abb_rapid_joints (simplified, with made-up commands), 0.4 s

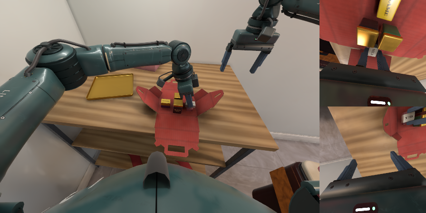R joints 116 48 -103 82 -74 99 -138, 509 -303 963, 0 -1 -100, 15 99 -1, 98. L joints 95 2 -94 75 105 -69 -27, 459 -135 843, -4 -34 -94, 99 -14 0, 25. Torso joints 249. Base. Head -1 46. Camera 110 -2 1177, 69 -1 -72, -2 -100 0
T_ROB_R: MoveAbsJ [116.5,48.2,-103.4,82.1,-74.1,99.0,-138.1], v10, fine, tool0;
T_ROB_R: g_MoveTo 98.2;
T_ROB_L: MoveAbsJ [95.1,1.5,-94.2,74.5,104.8,-69.1,-27.0], v10, fine, tool0;
T_ROB_L: g_MoveTo 25.5;
Set_torso [248.7];
Set_base [0.0,0.0,0.0];
Set_head [-1.1,46.1];

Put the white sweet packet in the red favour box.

T_ROB_L: MoveAbsJ [95.0,1.5,-94.3,74.5,104.7,-69.0,-27.0], v10, fine, tool0;
T_ROB_L: g_MoveTo 35.4;
Set_head [-1.1,46.0];
